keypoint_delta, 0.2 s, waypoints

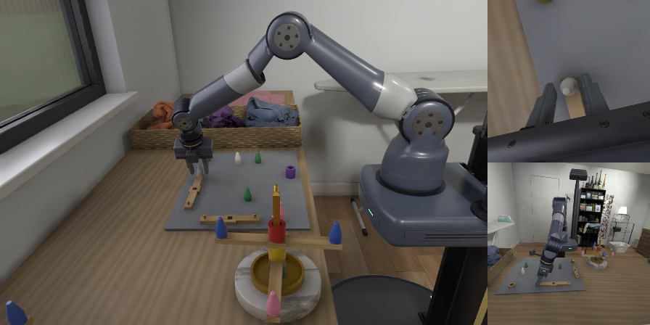R -168 482 944, 2 94 35, 100 0 -5, 36. Camera 524, -2 44 90, 100 5 0

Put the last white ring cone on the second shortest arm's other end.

R503472495
